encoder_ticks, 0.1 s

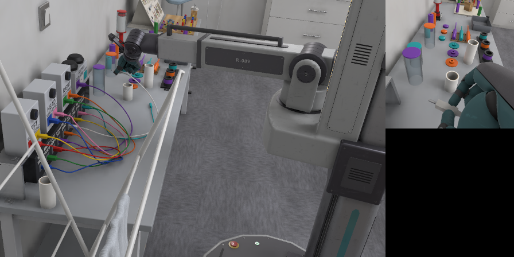R joints 4 85 126 -35 -61 108, 762 -133 188, 48 9 -87, 1 -99 -10, 0, tips 19 37 104, 19 57 103, 7 33 70, -8 29 64, -17 31 56. Torso joints 701. Base. Camera 51 1366 874, 22 -85 -48, -95 -30 10
2092,3014,126,1654,1355,3272,0,19,37,104,19,57,103,7,33,70,-8,29,64,-17,31,56,701,0,0,2048

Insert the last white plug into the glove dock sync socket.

2100,3028,137,1774,1374,3162,0,19,50,95,22,44,94,7,33,69,-8,29,63,-17,31,58,701,0,0,2048
